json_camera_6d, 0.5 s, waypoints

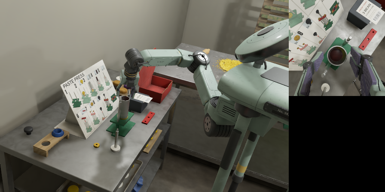R -98 -14 1418, -22 63 74, 96 0 28, 64. Base. Camera 1654, 13 -88 -46
{"arm": {"position": [-0.098, -0.014, 1.418], "rotation": [-0.173, -0.775, 0.608, 0.960, 0.005, 0.279], "gripper": 0.064}, "base": [0.000, 0.000, 0.000]}

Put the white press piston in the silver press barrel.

{"arm": {"position": [-0.098, -0.016, 1.341], "rotation": [-0.418, -0.760, 0.498, 0.832, -0.100, 0.546], "gripper": 0.064}, "base": [0.000, 0.000, 0.000]}
